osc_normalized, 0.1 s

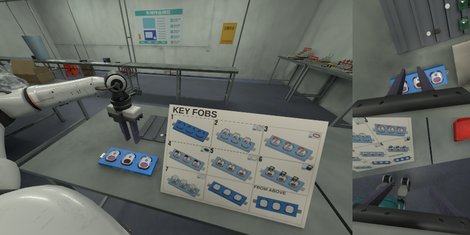R 300 -200 1072, 0 0 -100, 0 -100 0, 128. L 365 417 883, -1 -1 -100, 18 -98 1, 39. Base. Camera 145 47 1263, 70 44 -57, 53 -85 0

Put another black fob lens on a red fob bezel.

[0.000, 0.000, 0.000, 0.000, 0.000, 0.000, -1.00, 0.151, -0.071, 0.000, -0.003, 0.001, -0.062, 0.39, 0.000, 0.000, 0.000]
